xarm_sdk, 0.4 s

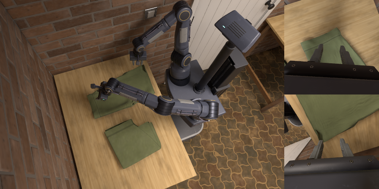R 336 -305 127, 0 0 -100, 95 -31 -1, 45. L 664 -162 137, 40 -26 -88, -46 -88 5, 45. Base. Camera 674 417 1448, -20 -34 -92, -93 37 6
right.set_servo_cartesian([335.9, -304.8, 127.3, -179.7, -0.1, 71.8])
right.set_gripper_position(348)
left.set_servo_cartesian([664.3, -161.9, 137.1, 176.8, -28.2, -26.2])
left.set_gripper_position(350)
base.move(0.0, 0.0, 0.0)

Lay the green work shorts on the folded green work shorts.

right.set_servo_cartesian([354.4, -305.7, 127.0, -179.1, -0.9, 61.9])
right.set_gripper_position(379)
left.set_servo_cartesian([633.2, -130.2, 140.1, 175.3, -22.7, -21.0])
left.set_gripper_position(367)
